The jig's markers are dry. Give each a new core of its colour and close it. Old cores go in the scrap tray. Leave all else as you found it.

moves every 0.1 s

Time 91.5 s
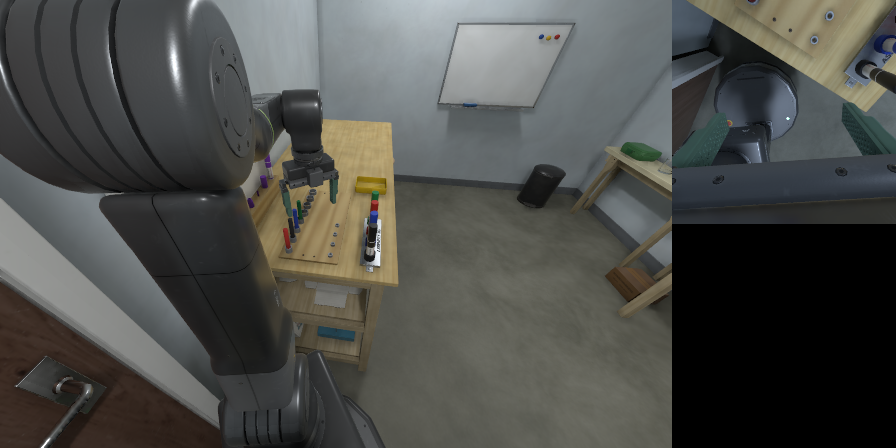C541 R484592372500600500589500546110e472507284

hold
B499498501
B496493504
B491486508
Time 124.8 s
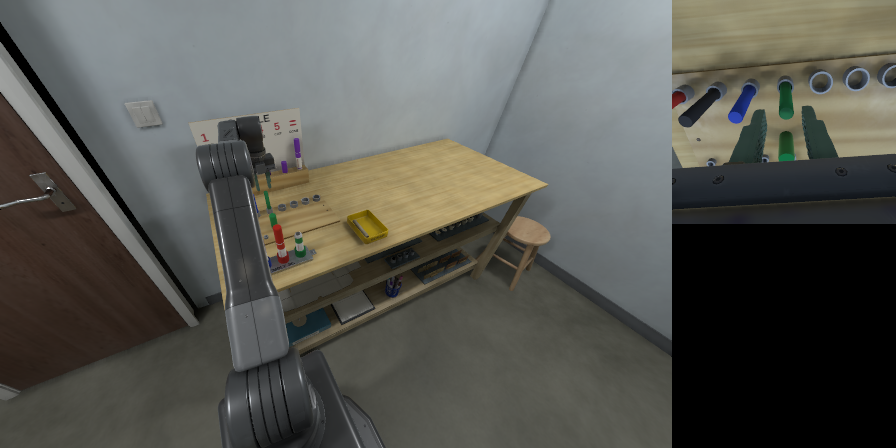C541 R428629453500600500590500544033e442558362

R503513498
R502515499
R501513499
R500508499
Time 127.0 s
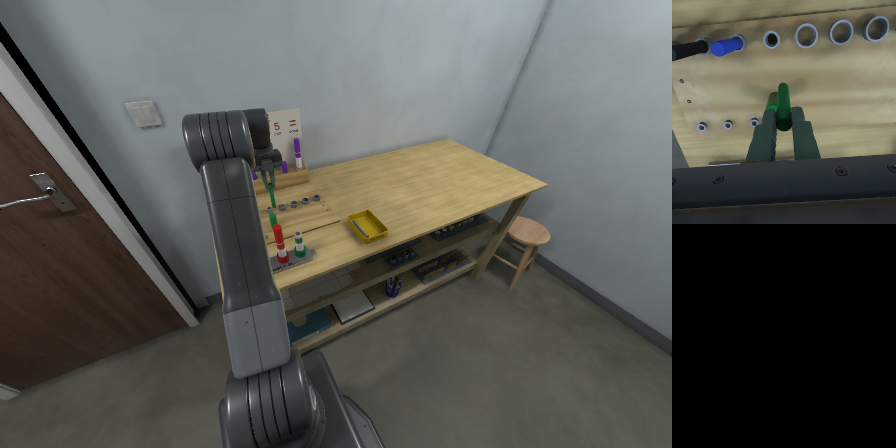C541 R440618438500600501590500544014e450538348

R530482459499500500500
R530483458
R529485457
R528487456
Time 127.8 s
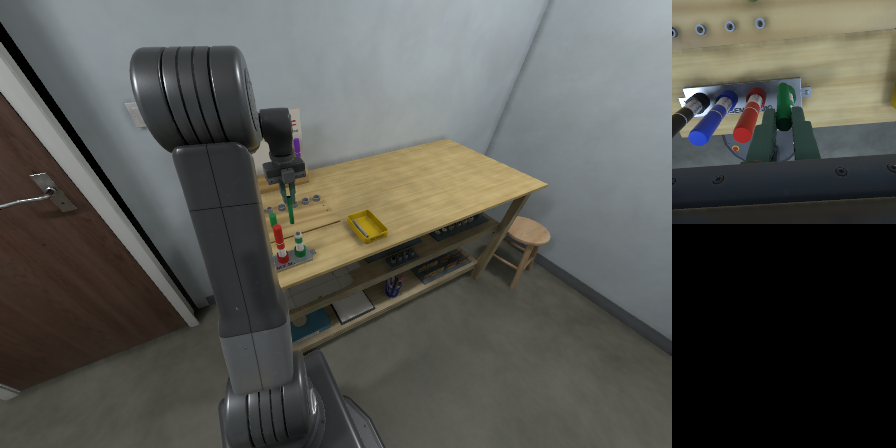C541 R464609401500600500590500544014e464515315

R514499471
R508499483
R503499492
hold
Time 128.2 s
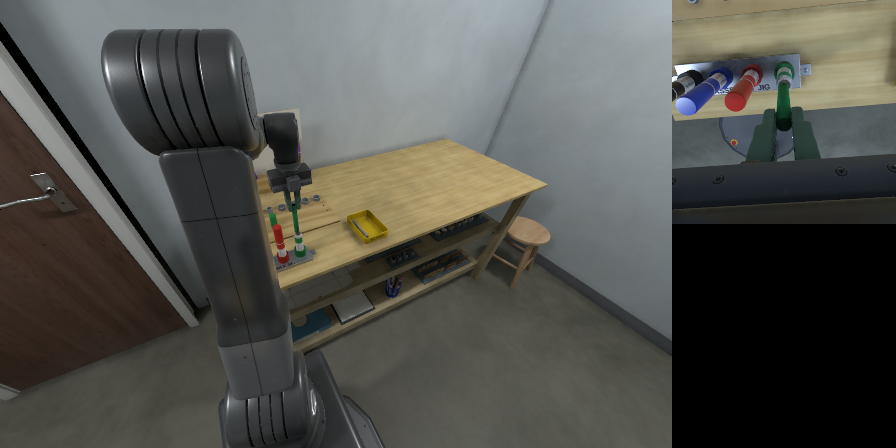C541 R468608393500600500590500544014e467512308

hold
hold
hold
R501504500
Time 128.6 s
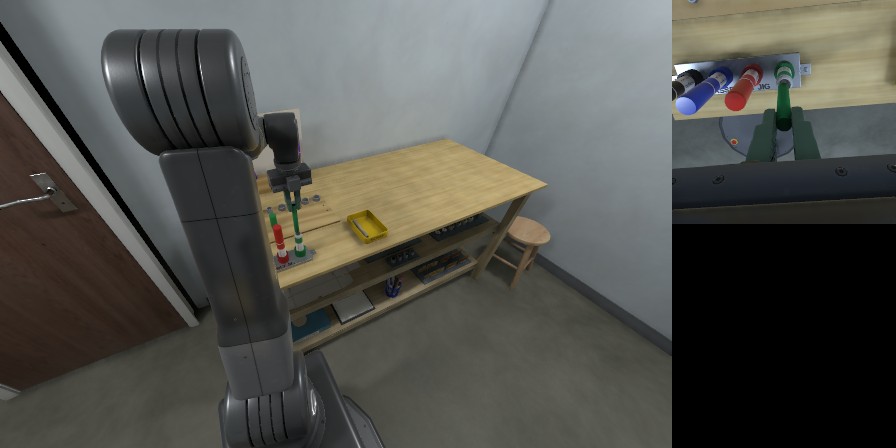C541 R468608393500600500590500544014e467512308

R501510500
R501513499
R500516499
R500524499
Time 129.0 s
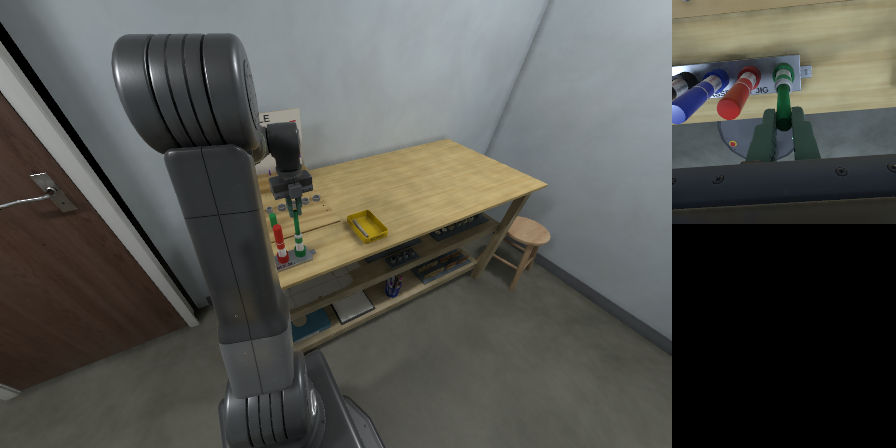C541 R468615393500600500590500544014e466513311

R500532499
R499536499
R499535498
R500527498
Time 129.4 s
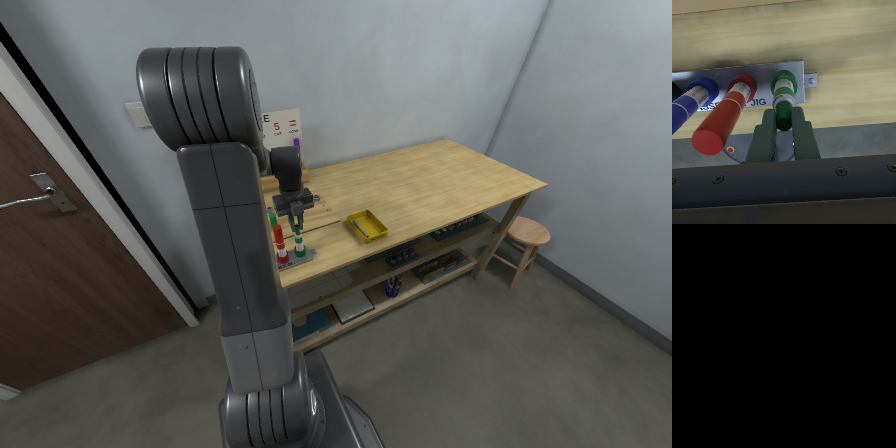C541 R468630393500600500590500544014e465516318

R500518499
R500512499
R500510499
R500513498
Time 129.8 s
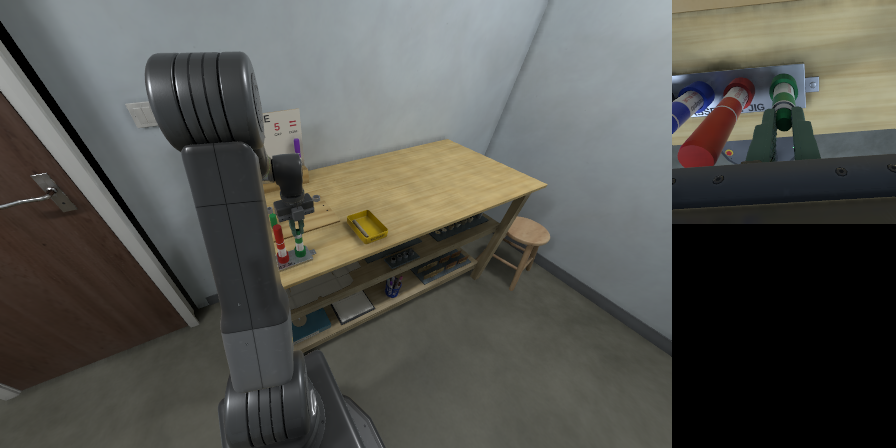C540 R468634394500600501590500544014e464517321

R500515498
R500509499
R500503499
R500501498
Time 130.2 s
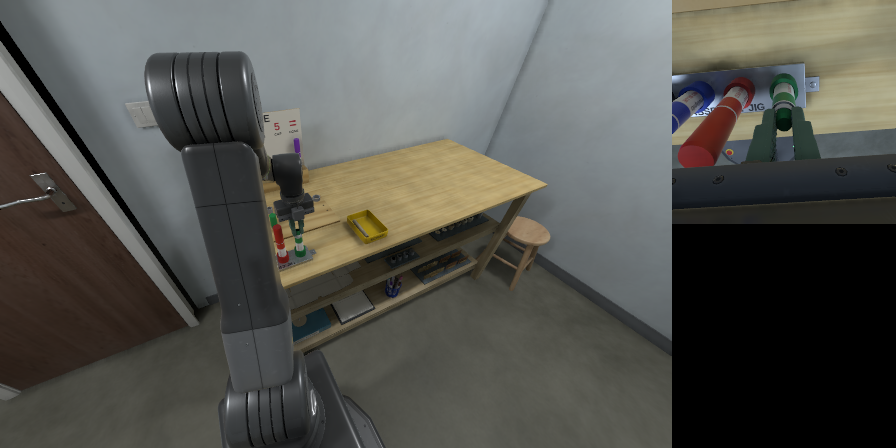C541 R468633393500600500590500544014e464517321

hold
hold
R500504499
R500508499
R500511499
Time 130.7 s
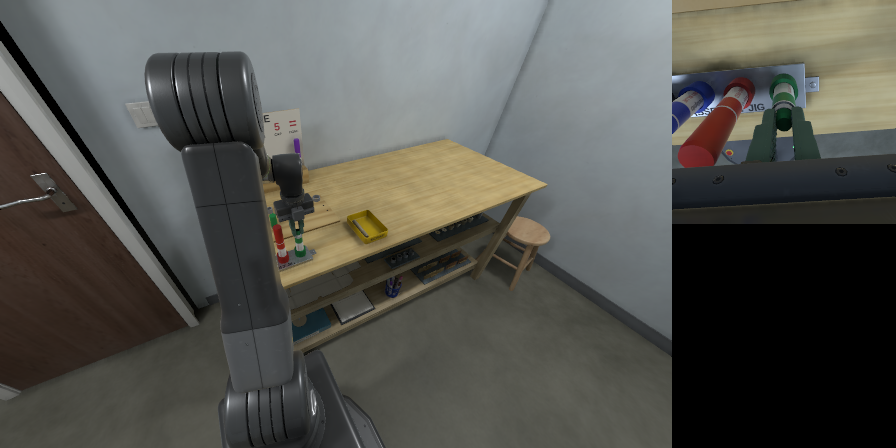C540 R468634394500600501590500544014e464517321

R500514499
R500518499
R500519499
R500511499
